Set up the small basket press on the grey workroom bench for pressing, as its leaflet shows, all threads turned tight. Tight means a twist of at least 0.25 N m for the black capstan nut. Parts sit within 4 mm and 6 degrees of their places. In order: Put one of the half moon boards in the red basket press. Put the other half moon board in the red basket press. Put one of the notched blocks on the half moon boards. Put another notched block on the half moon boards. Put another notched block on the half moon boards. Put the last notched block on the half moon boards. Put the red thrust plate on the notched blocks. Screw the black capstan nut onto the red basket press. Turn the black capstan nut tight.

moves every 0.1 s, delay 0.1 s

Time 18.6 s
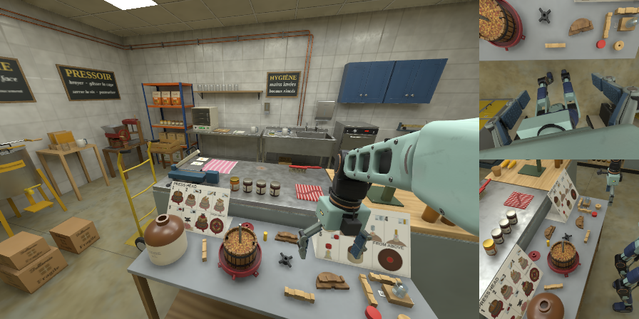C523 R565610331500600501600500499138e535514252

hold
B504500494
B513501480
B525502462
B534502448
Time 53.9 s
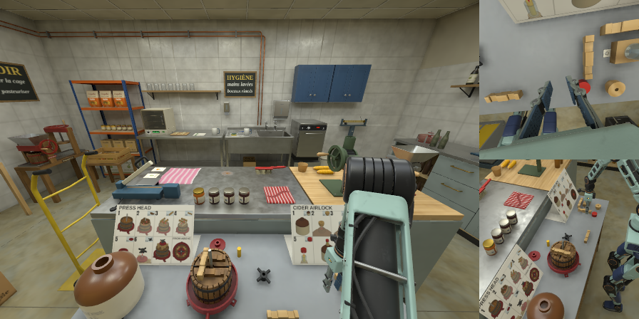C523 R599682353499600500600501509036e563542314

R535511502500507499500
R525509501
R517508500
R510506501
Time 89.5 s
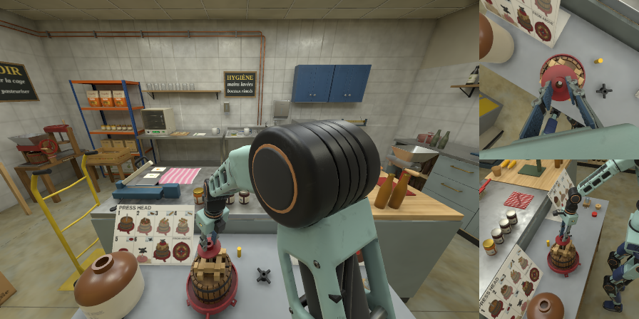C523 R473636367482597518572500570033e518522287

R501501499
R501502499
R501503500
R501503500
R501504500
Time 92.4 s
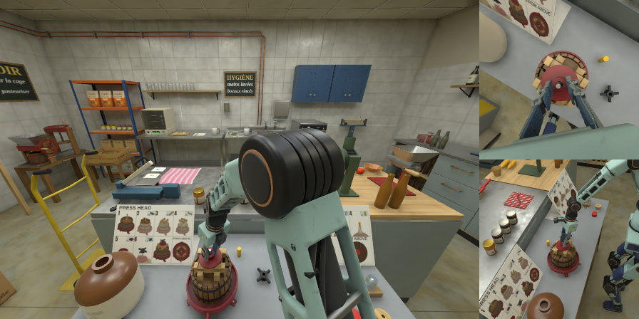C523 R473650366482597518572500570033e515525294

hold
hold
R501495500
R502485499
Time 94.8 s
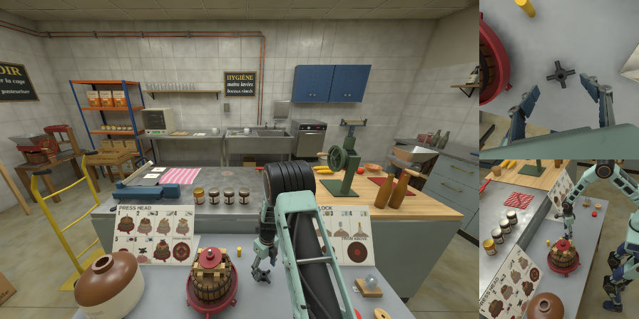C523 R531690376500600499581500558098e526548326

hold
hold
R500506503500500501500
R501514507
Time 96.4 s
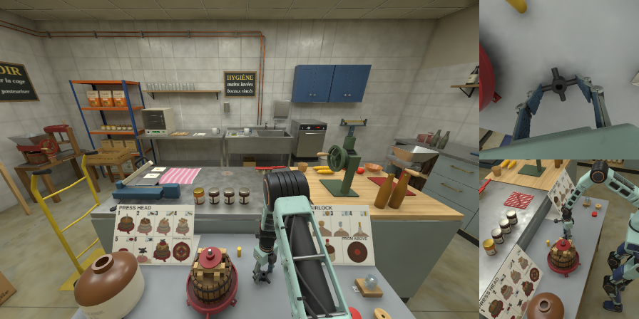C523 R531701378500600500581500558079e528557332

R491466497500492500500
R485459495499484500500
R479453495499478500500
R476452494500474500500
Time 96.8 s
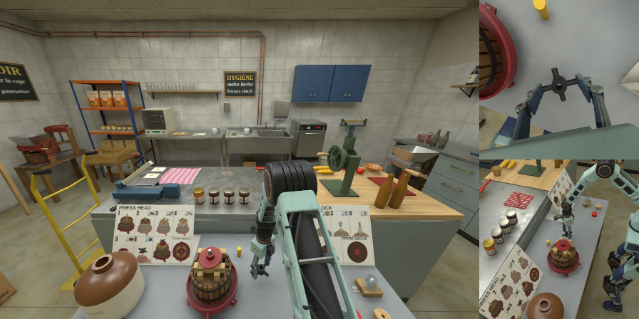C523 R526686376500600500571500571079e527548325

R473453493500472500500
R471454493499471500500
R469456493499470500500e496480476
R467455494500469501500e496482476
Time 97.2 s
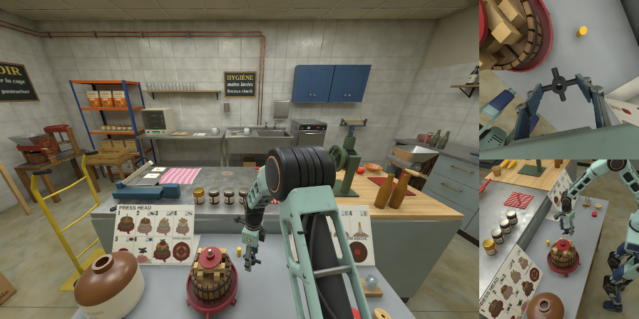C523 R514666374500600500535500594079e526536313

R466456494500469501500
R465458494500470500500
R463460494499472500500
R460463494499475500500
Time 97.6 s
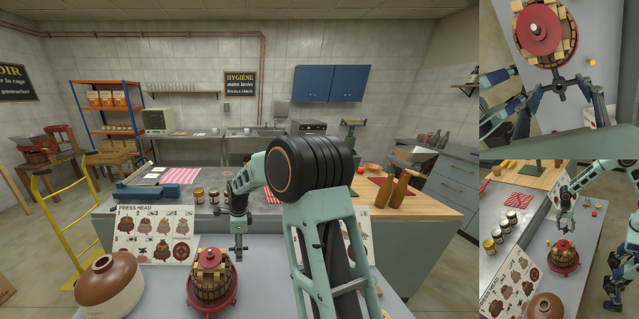C523 R499647371500600500489500599079e524528303

R458468494500481500500
R457477493500487500500
R461489495
R468501496
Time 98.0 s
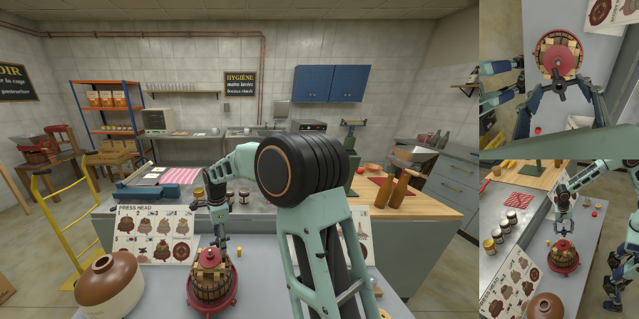C523 R481634368501600500464500593079e521527300

R479508497500500501500
R489509499
R496506499
R499502500
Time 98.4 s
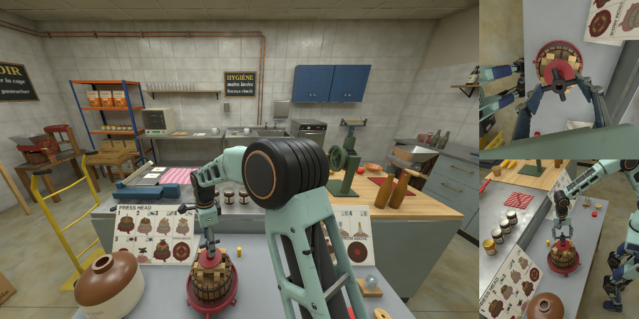C523 R473638367500600500464500593079e516529302

hold
hold
R500500500
R500501500
R500502499
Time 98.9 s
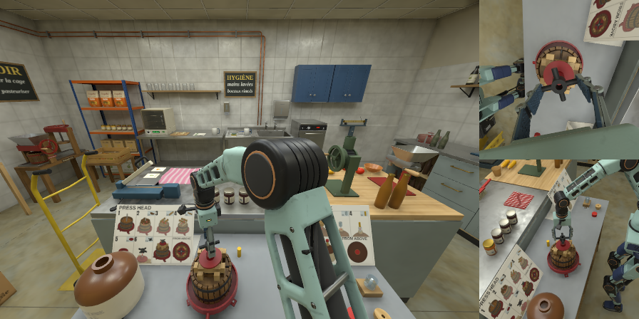C523 R472638367500600500464500593079e516529302

R500502499
R500503500
R500503500
R500504500
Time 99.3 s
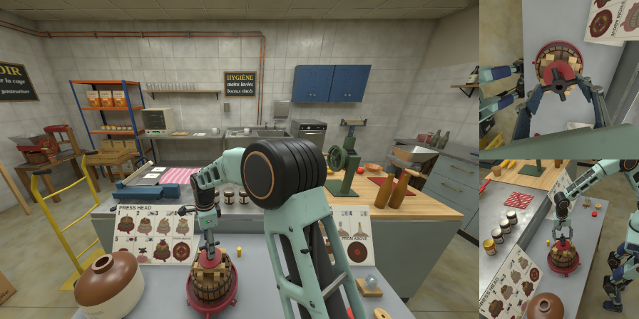C523 R472640367500600500464500593079e516530302

R500503500
R500503500
R500502499
R500499500
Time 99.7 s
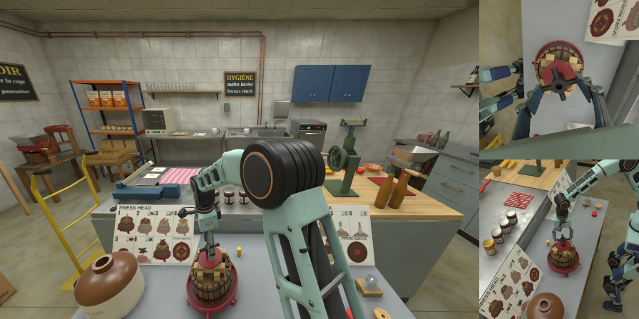C523 R472641367500600500464500593080e516530303

hold
hold
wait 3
R500499501499513500500
R500499501499528500500
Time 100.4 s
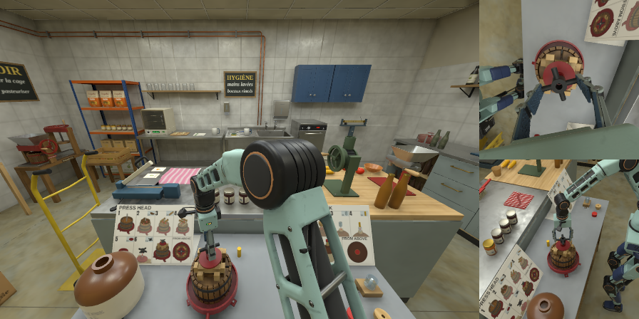C523 R472641367500600500466500594080e516530303

R500500501499540500500
R500500501499548500500
R500500501500552500500
R500500501500553500500
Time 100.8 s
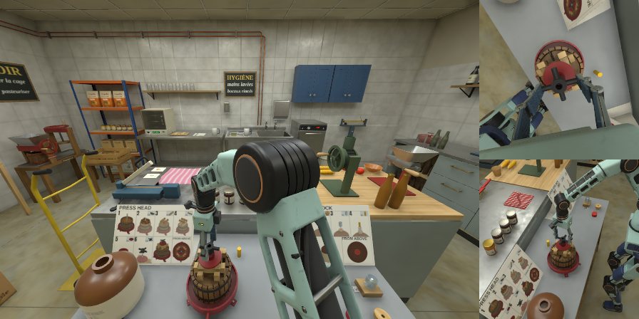C523 R472641367500600500528500596080e513530301

R500500501499553499500
R500500501499553499500
R500500501500553500500
R500500501501554500500
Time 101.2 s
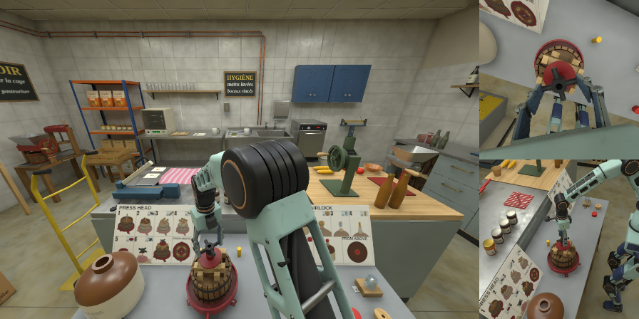C523 R472641367500600499588501548080e509530299

R500500501501554499500
R500500501501553499500
R500500501501553499500
R500500501500553499500
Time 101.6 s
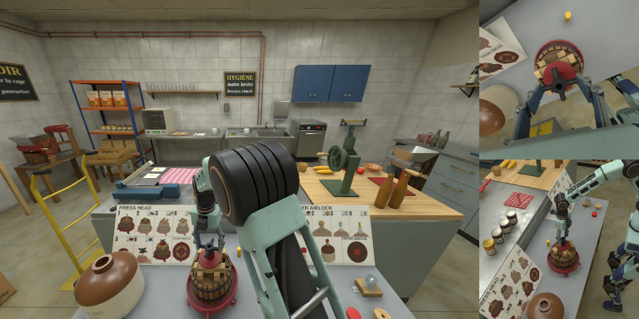C523 R472642367499600500595501470080e505530297

R500500501500553499500
R500500501500550498500e484504493
R500500501500537498500
R500501502500522499512
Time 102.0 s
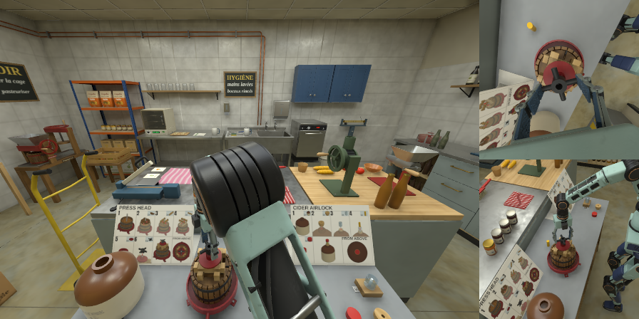C523 R472642367499600501549501413080e500530294

R501501502499510499500
hold
hold
R500500499
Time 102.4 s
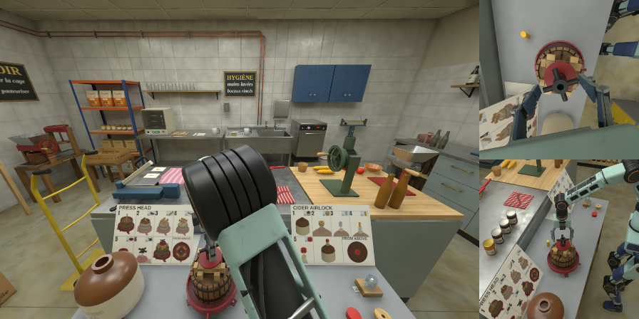C523 R472642367500600500536500407092e498531293

hold
R500500499500500500500
hold
hold
R508500503500498500500
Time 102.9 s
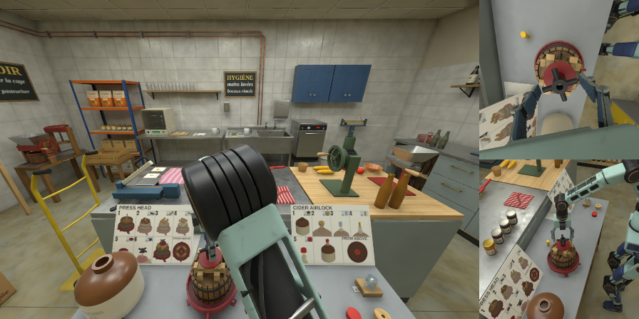C523 R472642367500600500536500407092e498531293

R517500505500496500500
R519500500500497500500
R517500493
R514500487
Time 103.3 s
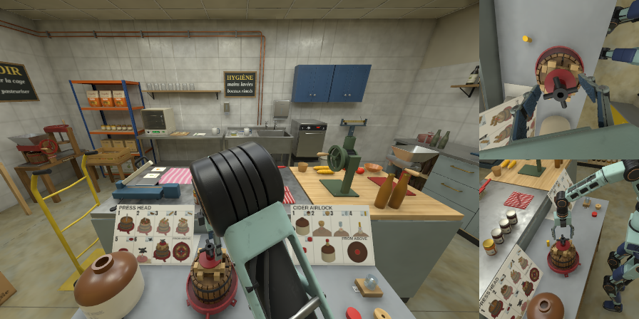C523 R478642368500600500540500408092e500530293

R513499485500499500500
R515500484500496500500
R517500482500493500500
R514500478500491500500
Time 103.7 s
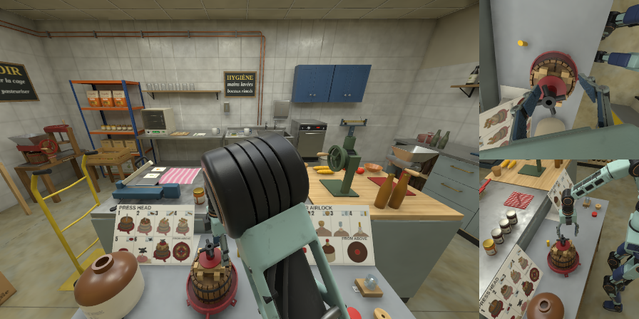C523 R484642362500600501542501409092e505526289

R508500473499489500500
R497500474499489499500
R488501478500489499500
R480501486500489500500
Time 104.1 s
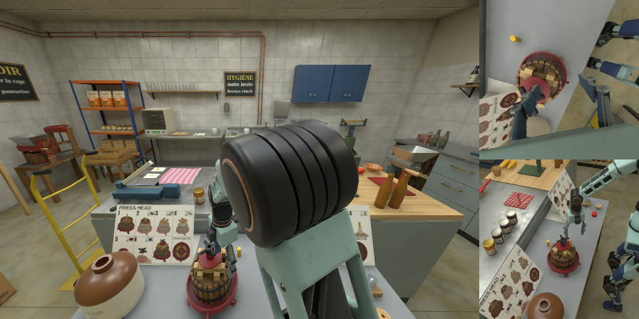C523 R487642351500600501556501417092e510522283

R476500495499489500500
R474500507499488500500
R477501517500489500500
R484501526500489500500
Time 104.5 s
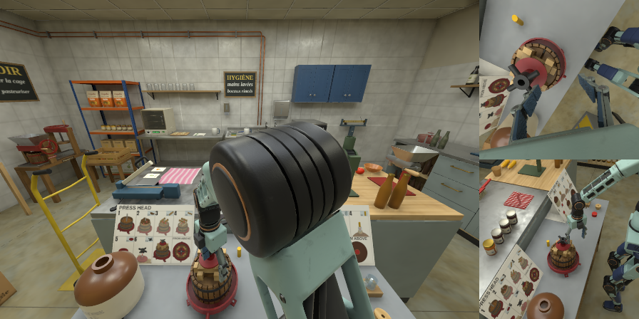C523 R477642350500600500571500429091e506524284

R491501532500489501500
R502501534500489501500
R513500532501489501500
R523500527501489501500
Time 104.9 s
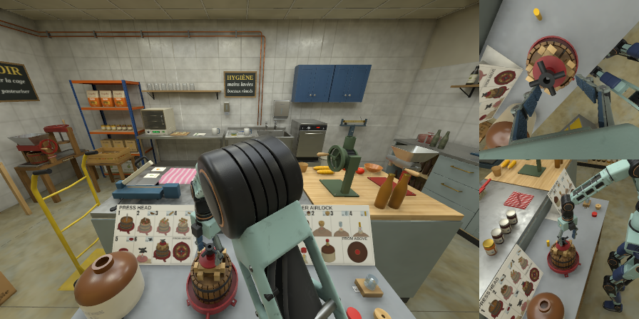C523 R474643361500600499580500441091e503528292

R529501520501489500500
R532501510501490500500
R531500499500490500500
R527500488500489500500
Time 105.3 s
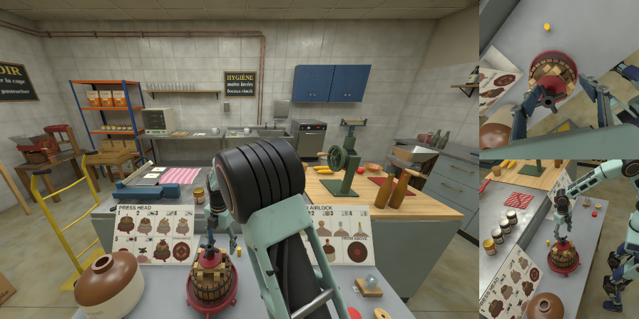C523 R485643370500600500589500455092e508529297

R520500480500489500500
R509500476500489500500
R499500475500489499500
R489501478500489499500
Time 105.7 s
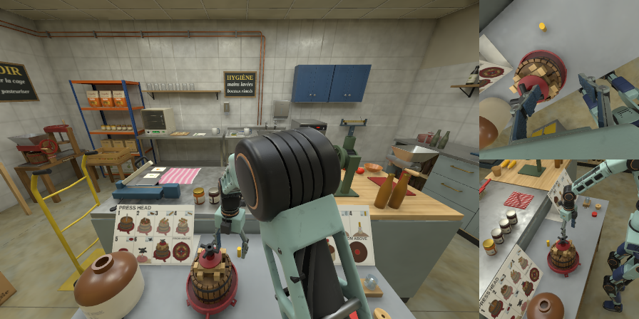C523 R494643363499600500595501470092e513525292

R480501484500489500500
R473501494499489500500
R470500504499488500500
R472501515500488500500
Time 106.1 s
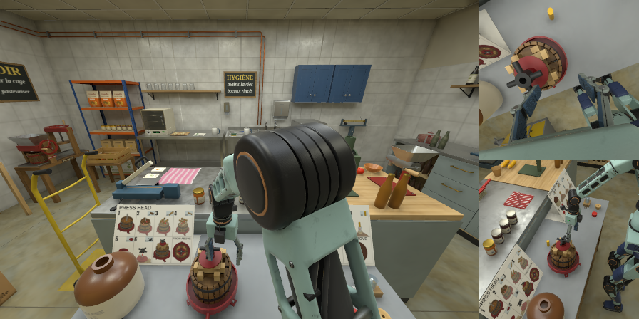C523 R486643356500600500599500486091e512523289

R477501524500489501500
R485501531500489501500
R494501535500489501500
R505500535500489501500e496514521
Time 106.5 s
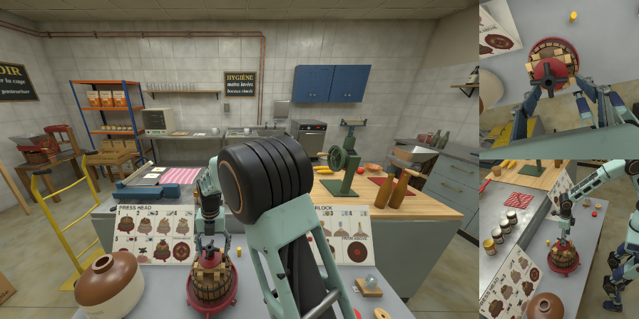C523 R477644365500600500600500504091e508529297

R515501531501490500500e501510517
R523501523501490500500e508505513
R527501514500489501500
R528500503500489501500
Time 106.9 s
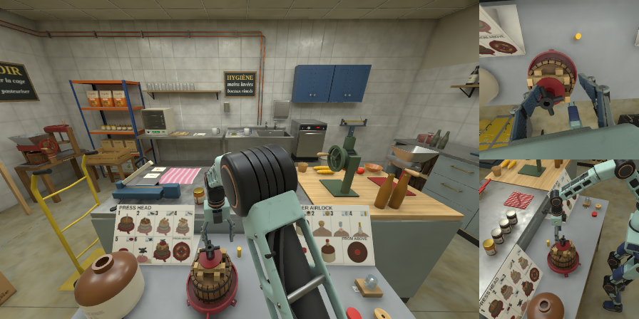C523 R482644378500600500598500521092e508534305

R526500492501489500500
R519500483501489500500
R511500477500489500500
R499500475500489500500
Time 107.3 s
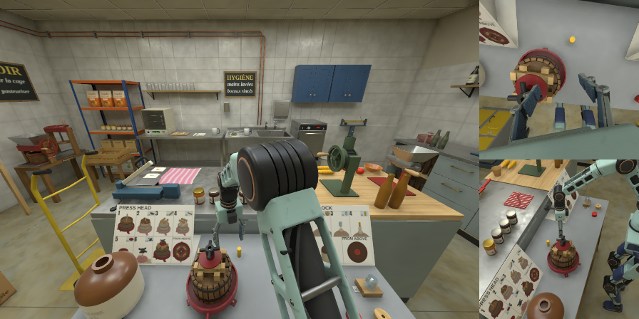C523 R492644376499600500593501537092e514530303

R489500476500489499500
R479501481499488499500
R472501489499489500500
R467501499499489500500
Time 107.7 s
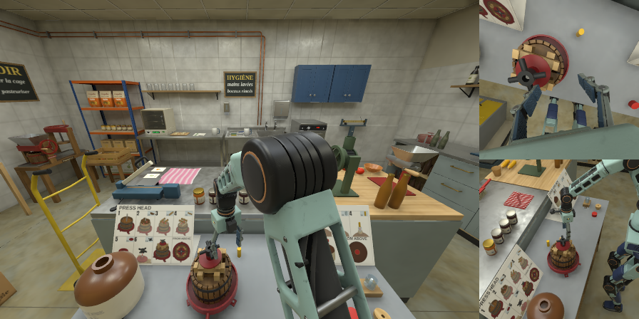C523 R487645366500600500584500554091e514527297

R466500509500489500500
R471501519500489500500
R478501527500489501500
R488501533500489501500
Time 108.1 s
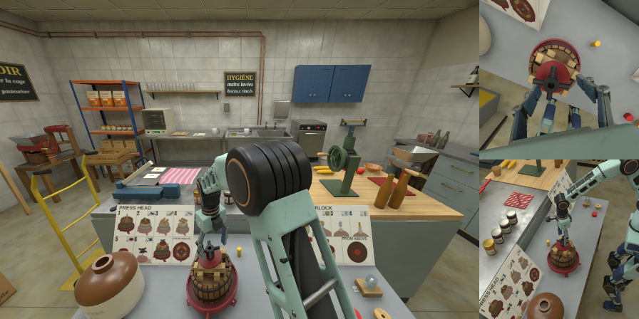C523 R475645370501600500575500566091e509531302

R497501534500489501500
R508501531501489501500
R517501524501490501500
R524500515501490501500
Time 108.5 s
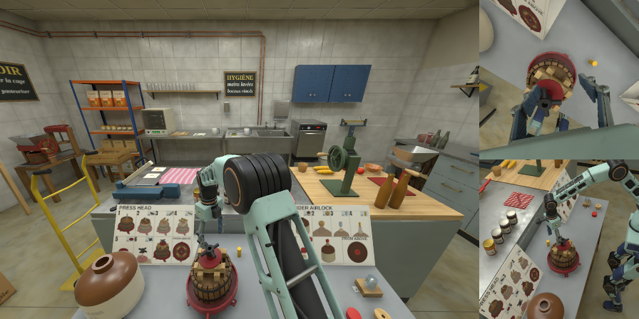C523 R474645383500600499563501578092e508539311

R526501506501489500500
R524500494501489500500
R519500484500489500500
R511500477500489500500
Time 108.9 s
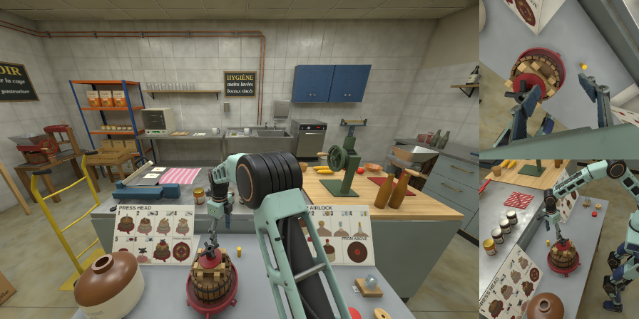C523 R485645385500600500547500588092e516536311

R501500473500489500500
R490500473500489500500
R482500475499489499500
R479501483499491499500
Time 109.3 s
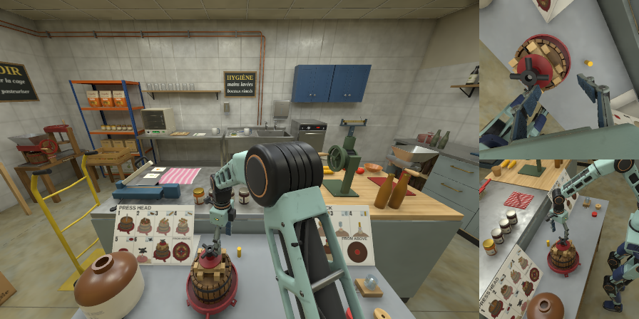C523 R485645375499600501534500594091e517532306

R481501489499493500500
R490500489
R496499486
R496499488
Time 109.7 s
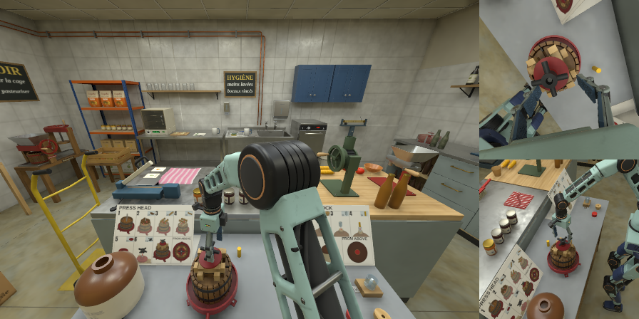C523 R477646368500600500524500597092e515530302

R493500494500500500500
R489501501
R487501504
R491500503
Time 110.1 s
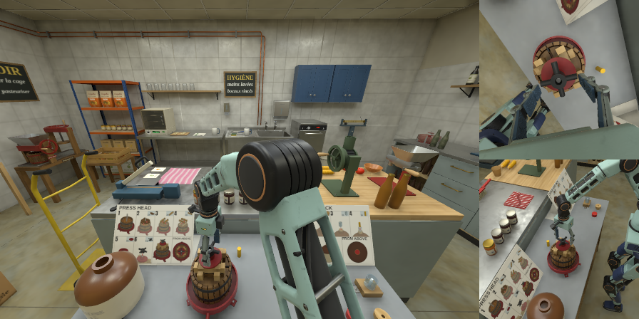C523 R474646366500600500524500597092e514530302

R497500501
hold
hold
hold
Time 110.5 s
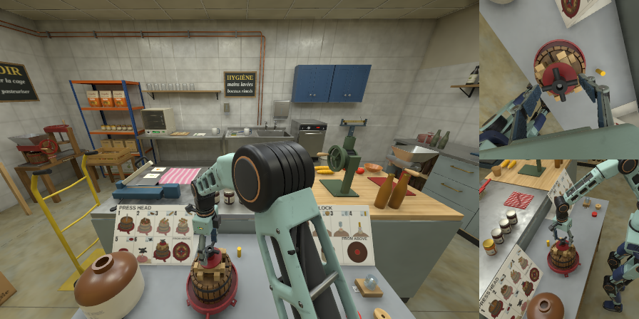C523 R472646367500600500524500597092e512531303

R501500501500500500475
hold
R501500500
hold
hold
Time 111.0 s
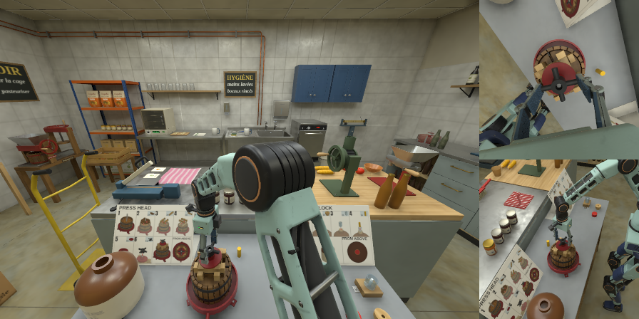C523 R472646367500600499524501597080e513531303

hold
R500500500500502500500
R500500500500512500500
R500500500500523500500
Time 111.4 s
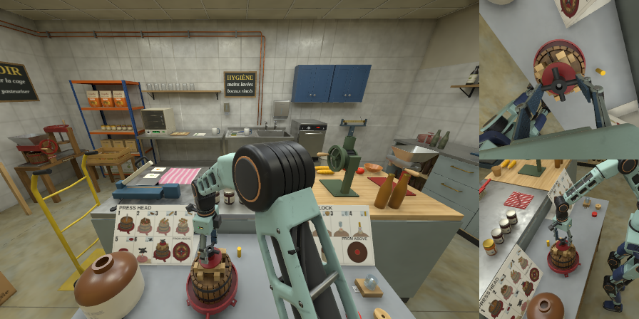C523 R472646367500600499527501596079e513531303

R500500500501531500500
R500500500501536500500
R500500500500539499500e489500493
R500500500500538499500
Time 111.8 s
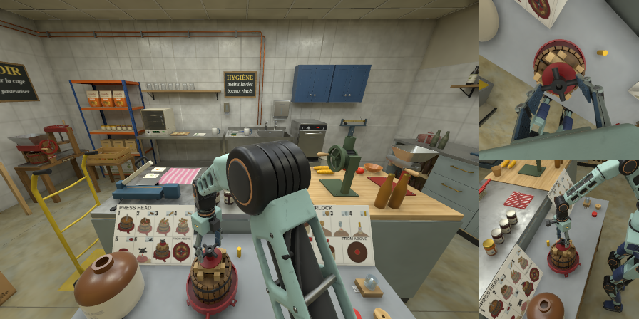C523 R472646367499600500569501572079e510531302

R501500500500531499500
R501500500501524499500
R501500500501521499500
R501500500501521499500
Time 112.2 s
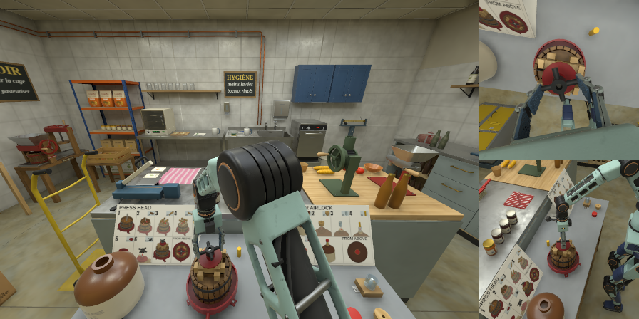C523 R472646367499600500594501535079e507531300

R501500500500520499500
R501500500500520499500
R501500500500521499500
R501500500500521499500
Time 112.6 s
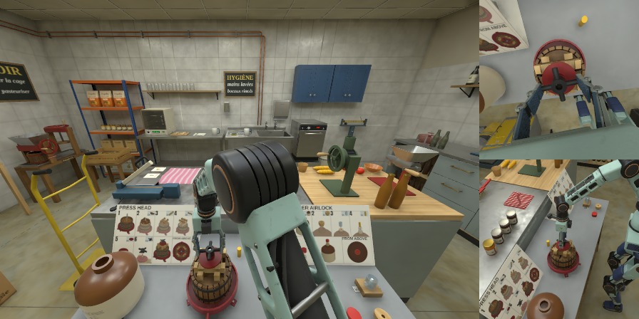C523 R472646367499600500600501502079e505531298

R501500500500516499500
R500500500500493500500
hold
hold
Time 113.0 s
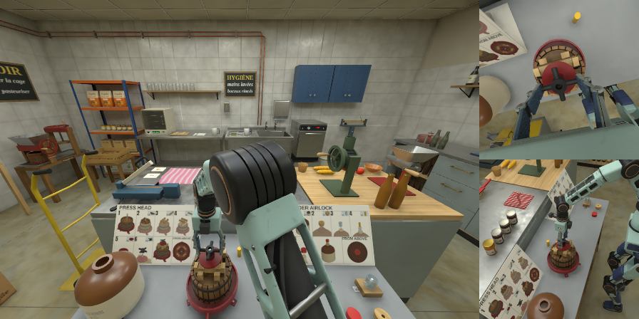C523 R472646367499600500600501499080e505531298

hold
hold
R500500501500499500521
hold
hold
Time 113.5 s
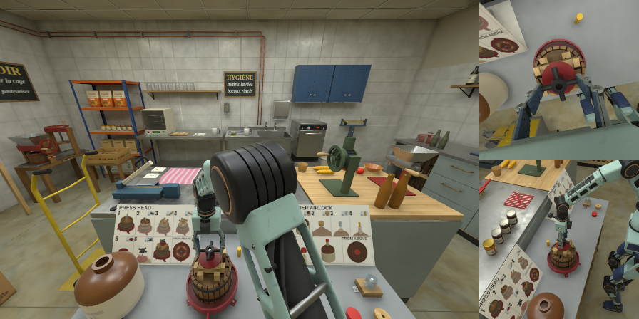C523 R472646367499600500600501500082e505531299

hold
R500500499
hold
R500496500
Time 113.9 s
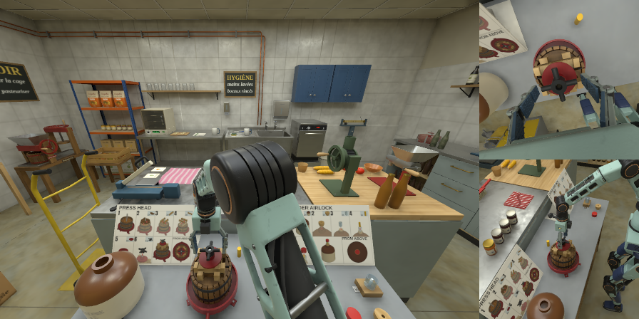C523 R472646367499600500600501501101e505531299

R500489500
R500480499
R501472498
R503466495
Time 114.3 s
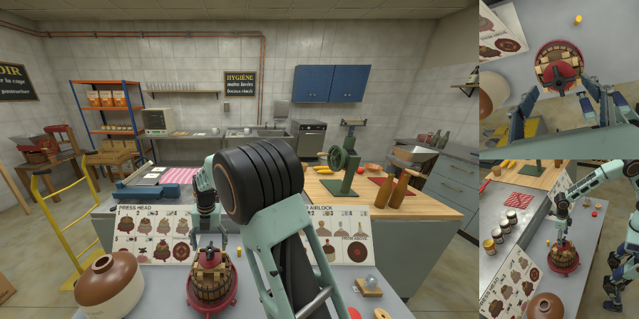C523 R472639367499600500600501501101e506529297

R506462490
R510463484
R513468477
R514475475
